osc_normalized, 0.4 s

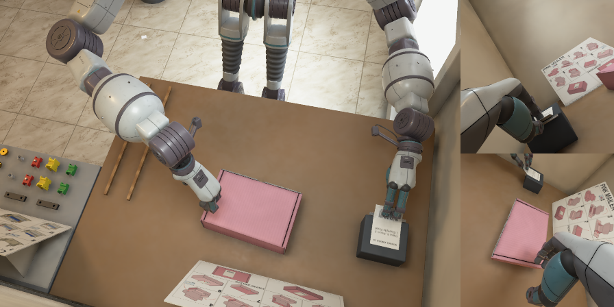R 691 30 957, -5 -37 -93, 39 85 -36, 55, tips 22 20 153, 30 96 155, 6 96 154. L 592 559 893, 68 1 -74, -74 -2 -68, 0, tips 22 -47 152, 30 -65 155, 6 -65 154. Base. Camera 1055 334 2087, -40 -19 -90, -28 96 -8

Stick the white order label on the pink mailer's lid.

[0.000, 0.000, 0.000, 0.000, 0.000, 0.000, 0.07, 0.000, 0.000, 0.000, 0.000, 0.000, 0.000, 0.000, 0.000, 0.000, -0.037, 0.001, 0.148, 0.000, 0.000, 0.000, 1.00, -0.005, 0.009, 0.004, 0.002, 0.010, -0.003, -0.003, 0.010, -0.004, 0.000, 0.000, 0.000]
